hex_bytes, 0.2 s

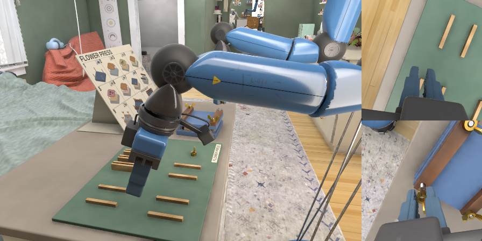R 132 268 894, 0 100 0, -90 0 -43, 15. L -87 278 404, -35 94 2, 5 0 100, 11. Base. Camera 362, -1 36 93, 100 2 0

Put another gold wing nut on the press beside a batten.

81D80B841801800850EB6800800800800800800E0C800800800
